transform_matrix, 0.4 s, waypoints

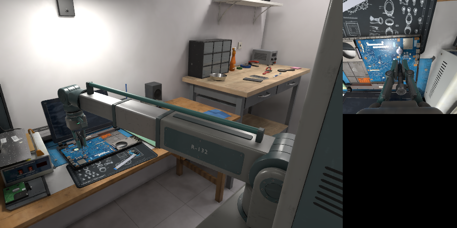R 808 168 84, -2 -4 -100, 1 100 -4, 10. Base. Camera -76 458 576, 67 -63 -38, -68 -73 1
matrix: -1.000 0.008 -0.015 0.808 0.009 0.999 -0.039 0.168 0.015 -0.039 -0.999 0.084; gripper: 0.010
base: 0.000 0.000 0.000

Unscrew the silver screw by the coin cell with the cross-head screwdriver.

matrix: -0.943 -0.330 -0.035 0.802 -0.330 0.944 0.005 0.174 0.031 0.017 -0.999 0.074; gripper: 0.000
